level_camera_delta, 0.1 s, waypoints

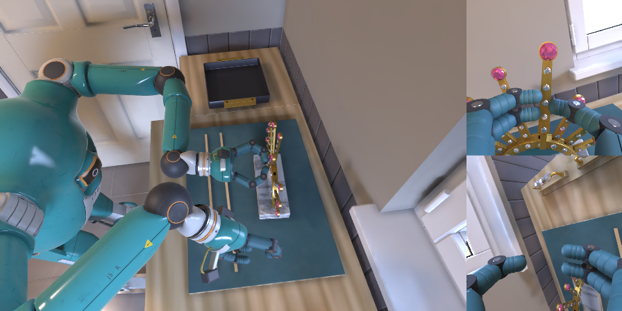R 43 592 186, 63 77 -8, -75 64 19, 40, tips 0 -29 129, 12 28 131, -12 28 130. L 77 627 425, 100 7 3, 0 31 -95, 7, tips 0 14 130, 12 -10 131, -12 -11 131. Base. Camera 853, -2 81 59, 100 2 0

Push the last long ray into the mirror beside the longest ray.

R500500501500499500499t500500500i500500500m500500500 L527504502501500489493t500491495i500507496m500506497 B500500500
